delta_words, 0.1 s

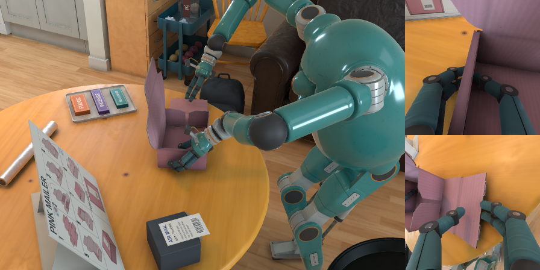R -8 937 1477, -40 74 -54, -15 53 83, 27, tips 0 -22 146, 12 22 146, -12 22 146. L -57 947 1106, -76 64 -7, -10 -1 100, 4, tips 0 7 142, 12 -14 144, -12 -14 146. Base. Camera 970, 2 60 80, 100 -4 0

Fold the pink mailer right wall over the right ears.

R left 4 up 5 near 4 tipnear 3 cw 5 tipright 7 close 17t500500500i500489497m500499500 L down 20 near 2 tipaway 1 tipleft 1 close 4t500490496i500506499m500515495 B500500500
